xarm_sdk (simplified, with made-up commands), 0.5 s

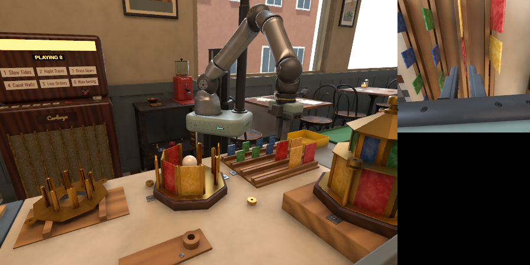R 305 418 112, 0 0 -100, 59 80 0, 16. Base. Camera 1059 485 362, -84 -45 -32, -46 89 -2
arm.set_servo_cartesian([305.5, 418.2, 112.4, -180.0, 0.4, 143.5])
arm.set_gripper_position(121)
base.move(0.0, 0.0, 0.0)

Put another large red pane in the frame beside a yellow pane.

arm.set_servo_cartesian([299.6, 425.5, 86.8, -180.0, -0.1, 143.5])
